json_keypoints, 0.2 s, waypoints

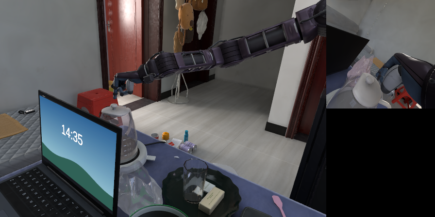R 492 -662 248, 29 -34 -90, 28 -86 42, 0, tips 18 37 67, 15 41 105, 5 37 63, -8 34 55, -19 32 51. Camera 963 -85 512, -72 -57 -38, -63 78 3
{"arm": {"points": [457.7, -621.4, 355.5, 489.2, -653.2, 243.7, 494.9, -670.5, 252.0], "thumb": [18.0, 37.2, 67.3], "index": [14.7, 40.7, 104.8], "middle": [5.1, 36.6, 62.7], "ring": [-8.1, 33.7, 55.4], "little": [-19.1, 32.4, 50.6]}}

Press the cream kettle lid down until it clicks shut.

{"arm": {"points": [467.4, -617.0, 341.4, 499.1, -649.0, 229.7, 504.8, -666.3, 238.1], "thumb": [17.9, 37.1, 67.6], "index": [14.8, 40.6, 104.9], "middle": [5.0, 36.7, 63.1], "ring": [-8.1, 33.8, 55.3], "little": [-19.1, 32.4, 50.5]}}
